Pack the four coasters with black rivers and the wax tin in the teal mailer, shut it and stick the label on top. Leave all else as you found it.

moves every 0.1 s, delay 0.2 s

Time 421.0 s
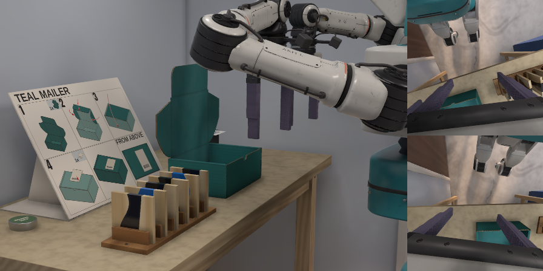C510 R563568663500600500442500418128e628512699 L538565601500600500442500418128e508513534

hold
R500497500 L500497500
R500490500e500491500 L500490500e500491500
R500482500e500482500 L500482500e500482500
R500477500e500478500 L500477500e500478500
R500478500e500478500 L500477500e500478500
R500481500e500479500 L500480500e500479500
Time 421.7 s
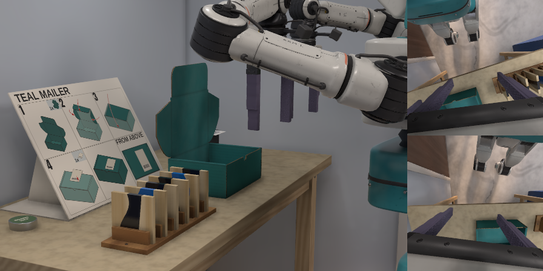C510 R563561663500600500442500418128e628505699 L538558601500600500442500418128e508507534

R500487500e500484501 L500488500e499484500
L500496500
R500500500
hold
hold
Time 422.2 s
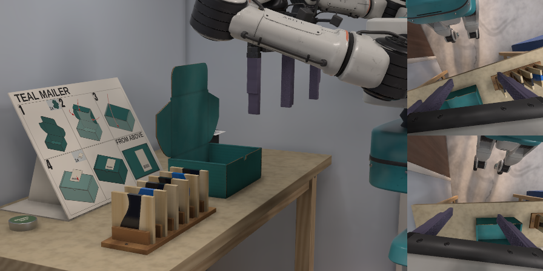C510 R563556663500600500442500418128e628499699 L538552601500600500442500418128e508500534

hold
B503500503
B513500515
B525501530
B531501537
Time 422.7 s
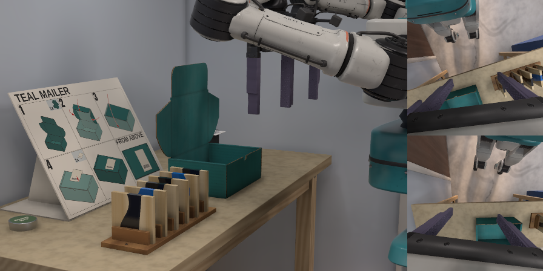C510 R560555663500600500444500417128e624499701 L536552600500600500444500417128e507500533

R497501500 B526501531
B512500515
R504499499
hold
hold
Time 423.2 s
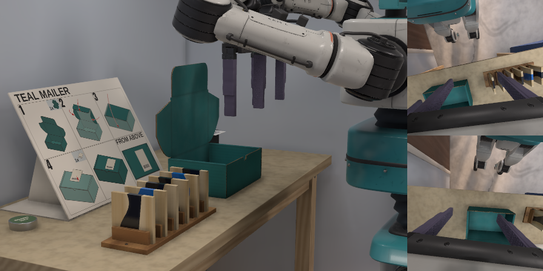C510 R544555663500600500451500413128e604499705 L525552598500600500451500413128e502500528

hold
hold
hold
R500499506500506500472 L497503499501495498496
R498499513500512500460 L493506498501490495491
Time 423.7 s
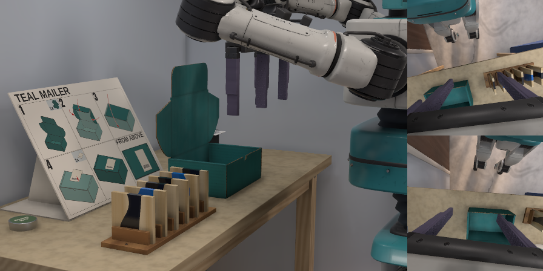C510 R544555663500600500451500413128e605499705 L525552598500600500451500413128e502500528

R498499517500515500460 L491508498502486493500
R498498519500518500460 L491508498503484493488
R498498519500519500500 L490508498502484492500
R498498519500518500460 L489509498502484492500
R498499520500518500460 L489509498503484493500
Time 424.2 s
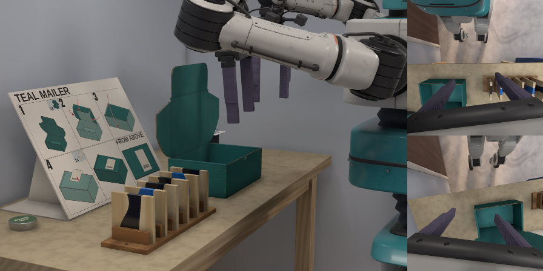C510 R543555672500600500427500431092e608499707 L521556597512599505475508403116e502506521

R498499520501519500460 L490508497503484493497
R499498519501518500460 L490508498502484492500
R499498520500518500472e506497501 L489509498502484492500
R498499520500518500500 L489508498502484492500
R498498520500518500500 L489508499502483493500
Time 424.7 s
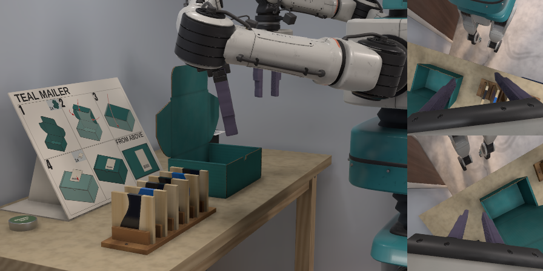C510 R542554683500600500408500461030e612499708 L515561596523596516508514401113e502512512

R498498520501519500500 L489508499502483493500
R498499520501519500500 L489508498503484492500
R498499519500518500500 L488508498503484492500
R498498519500518500500 L488508499502484493500e505506486
R498498520501518500500 L489508499502484493500e506505485
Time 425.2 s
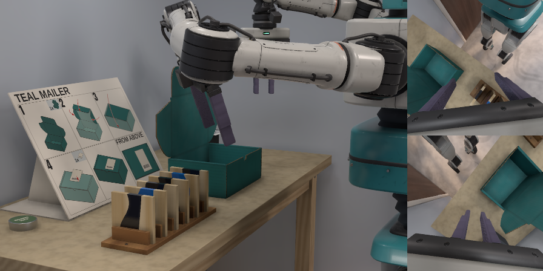C510 R541553694500600500400500496030e613499709 L508566595530591529541515410113e505517503

R498499520501518501500 L488508499503484493500e507505484
R498499519500519501500 L488508498503484492500
R498498519500518500500 L488507498502484492500
R499499517500516500500 L488508498502484492500
R499499514501513500500 L487508499502484493500
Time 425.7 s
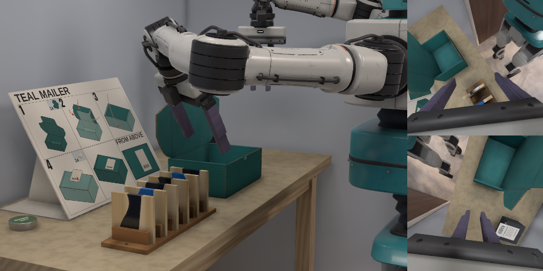C510 R540552704500600500405500531030e613500709 L502570594532585543568510428113e508520496

R500499509501508500500 L487508499502484493500
L488508498503484493500
L489507498502485493500
L490505498502488494500
L494503499501494497500
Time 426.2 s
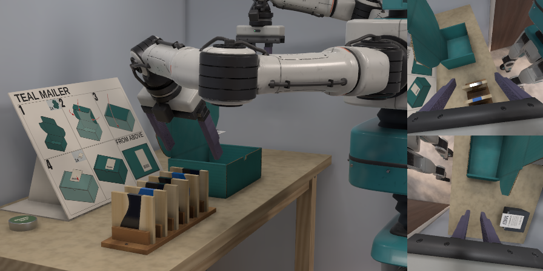C510 R539552708500600500410500543030e613500709 L495574593529578556588502452113e512524490

hold
hold
L500507500500500500497
L500516500
L500520500
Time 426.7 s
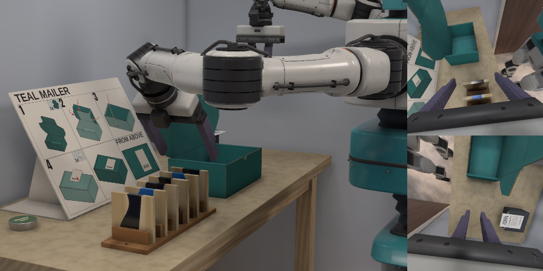C510 R540552708500600500410500543030e613499709 L494576593528577558590500457113e512525489

L500520500500500500496
L500519500
L500517499
L500511499
hold
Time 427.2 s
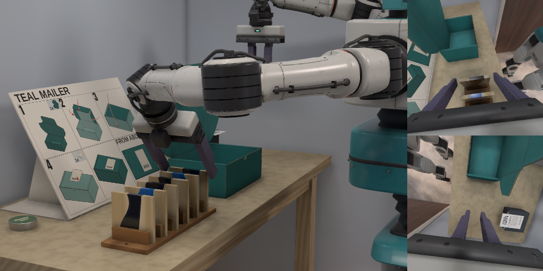C510 R539552708500600500410500543030e613499709 L494587593528577558590500457106e512528489

hold
L500499500500500500476
hold
hold
hold
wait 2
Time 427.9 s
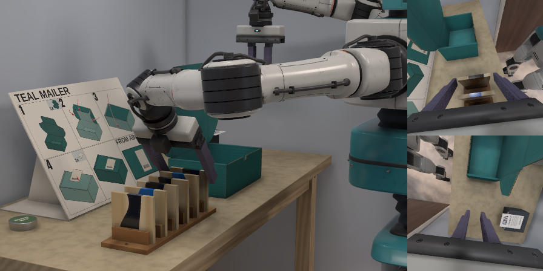C510 R539552708500600500410500543030e613500709 L494588593528577558590500457102e512528489

hold
hold
L500486500
L500471500500500501490e500489499
R500500500 L501465503499504504500
L503466506498509507500
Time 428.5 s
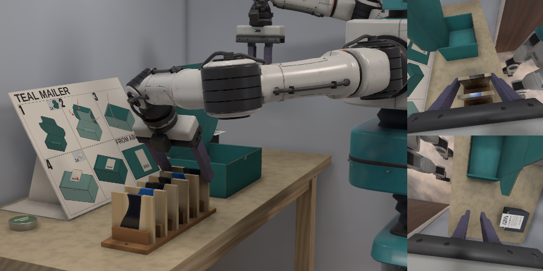C510 R539552708500600500410500543030e613499709 L493583593528577558590500457089e513526488

L504470509496511509500
L504475511496512511500
L505482514496514511500
L507488517497514511500
L507492520497513511500
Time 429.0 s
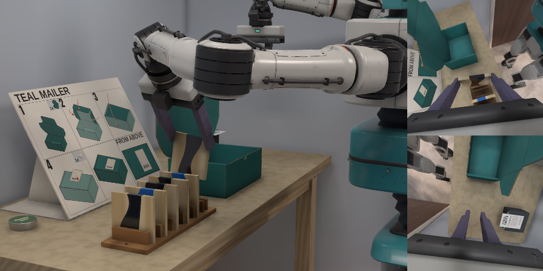C510 R539552708500600500410500543030e613499709 L495567597524584548580511441089e507519497

L507494521496513511500
L508496522496513511500e491486530
L508497523497513511500e493485530
L508498524497513511500
L508499524496513511500
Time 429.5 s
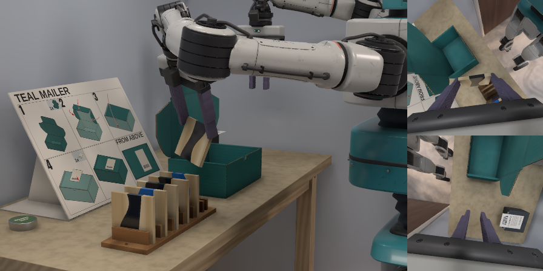C510 R539552708500600501410500543030e613499709 L499564608517592536558520421089e502513513

L508499525497513512500
L508499525497513512500
L509500525496513511500
L508500526496513511500
L508501526497513511500
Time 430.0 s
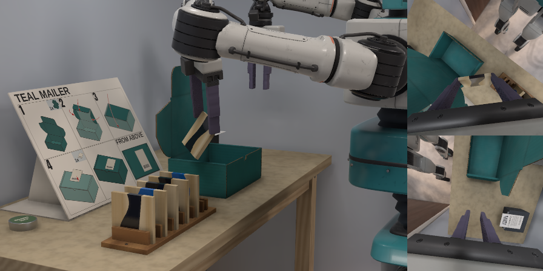C510 R539552708500600501410500543030e613499709 L503563622504596526532523408089e500507532

L508501525497513511500
L508501525497513511500
L508501525497514511500e510489532
L507503525497514512500
L507504524497513512500
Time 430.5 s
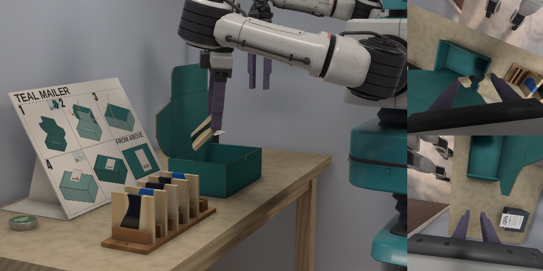C510 R539552708500600501410500543030e613499709 L508564636490598519502520402089e504502551

L507505523496513511500
L506507522496513511500
L505513519497513511500
L504517516497513511500
L503518513497512510500
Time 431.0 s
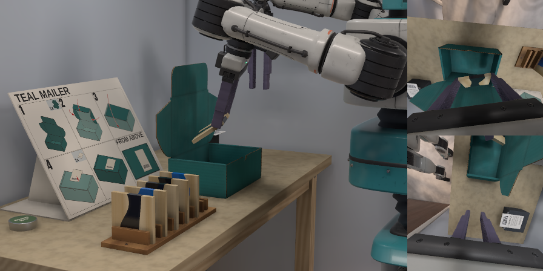C510 R539552708500600500410500543030e613499709 L511567649473595516474509404089e510501567

L502516511498509508500
L502509506499505504500
L501503501
hold
L500500500500500500500
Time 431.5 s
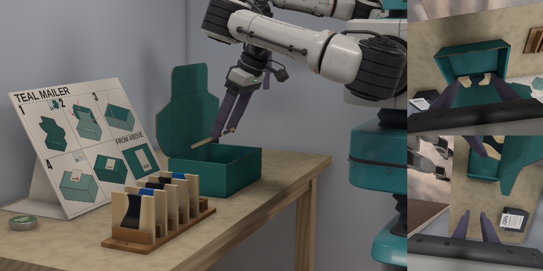C510 R539552708500600500410500543030e613499709 L512575655463591517458500409089e512503573

L500502500
L499514501
L497528501e499511504
L495539502e499515505
L495543502
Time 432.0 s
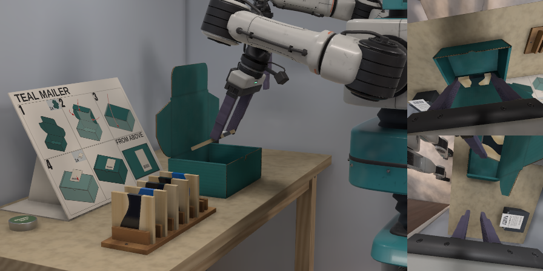C510 R539552708500600500410500543030e613499709 L512579655463591517457500410089e512506574

L498540501
L500532501
L501523500
L502517499
L503517498
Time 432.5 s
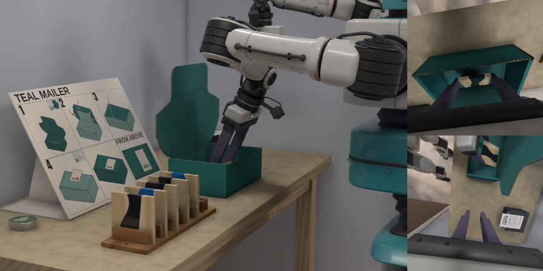C510 R539552708500600500410500543030e613499709 L510599656463591517458500409089e512516576

L502516498500500499515
L501511498
hold
hold
hold
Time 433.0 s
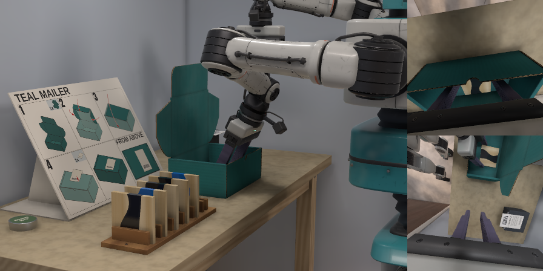C510 R539552708500600500410500543030e613499709 L512606655462591518457500410100e512520577

hold
hold
L503483499500499499500e500487498
L506467498500498498503
L506459498502494494500
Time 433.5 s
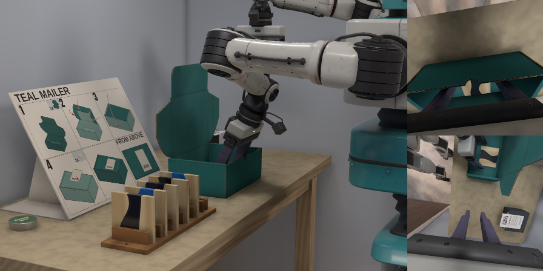C510 R539552708500600500410500543030e613499709 L512606655463591517458500409104e512517576

L504458497503489490506
L501463495503486489500
L499471491503486488500e493489484
L496479484504486488500
L493485478504486488500
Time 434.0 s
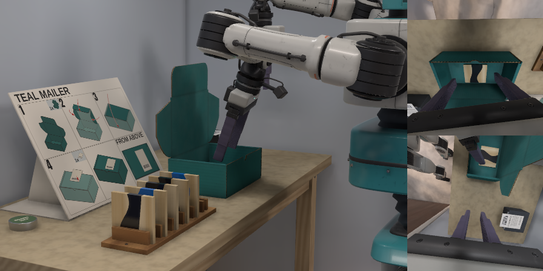C510 R539552708500600500410500543030e613499709 L514584653474595517475510404110e509509569

L491490474504486488500
L490493471504486488500
L489495469504486488500
L488498467503486488500
L487499466503486488500e493505457
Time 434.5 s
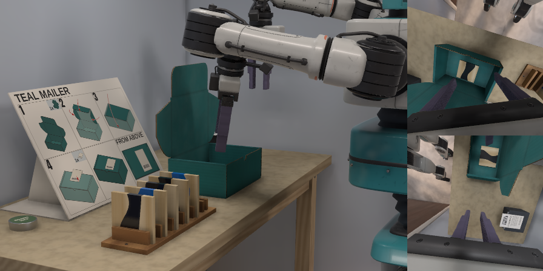C510 R539552708500600500410500543030e613499709 L510577639491597521505521402110e501511549

L487499465503486488500
L487499464504487489500
L487500464504487489500
L486500465503486488500
L486500466503486488500
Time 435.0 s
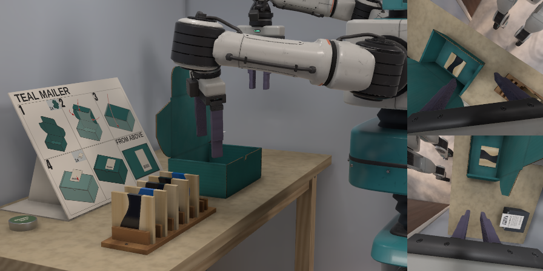C510 R539552708500600500410500543030e613500709 L503576620506596528536524410110e500516523

L486500465504486488500
L486499465504486488500
L486499465503487488500e514504464
Re500496499 L486499466503487488500
L485499466504486488500
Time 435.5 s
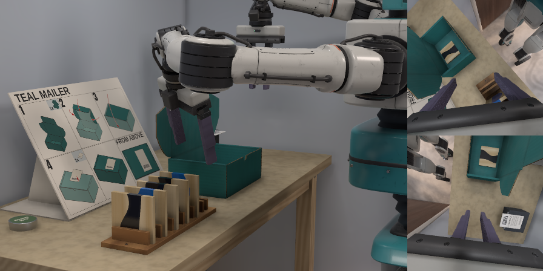C510 R539552708500600500410500543030e613500709 L495576600519590539564519425110e506521500

L485500465504486488500
L485500465503486488500
L486499467503487489500
L487499470503488490500
L489499475503490491500
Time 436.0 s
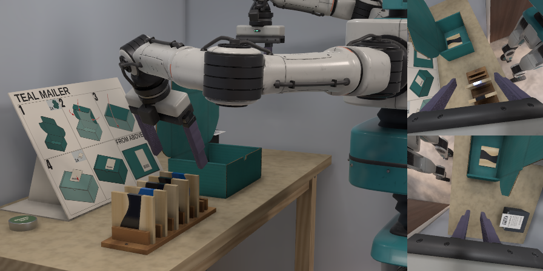C510 R539552708500600500410500543030e613499708 L487576581526581552584507446110e516524484

L493500486502494495500
L498500495
L500500500
hold
L500501500
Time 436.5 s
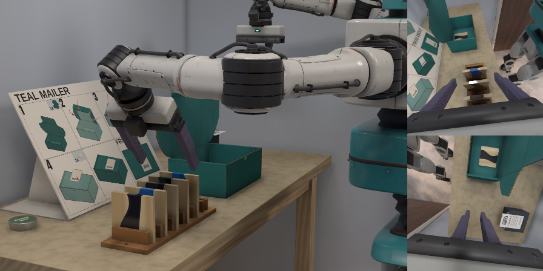C510 R539552708500600500410500543030e613499708 L484575572527576558590500457110e519525480

L500508500
L500516500500500500497
L500519500
L500520499
L500519500
